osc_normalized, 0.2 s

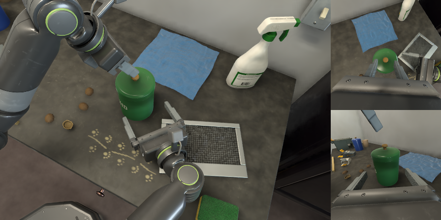R 590 55 100, 17 96 -21, 99 -17 0, 110. L 589 141 215, 50 0 -87, 0 -100 0, 46. Camera 440 -171 597, 34 37 -86, 81 -58 7

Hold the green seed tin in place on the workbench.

[0.000, 0.003, 0.002, 0.000, 0.000, 0.000, -1.00, 0.000, 0.000, 0.000, 0.000, 0.000, 0.000, 0.16]
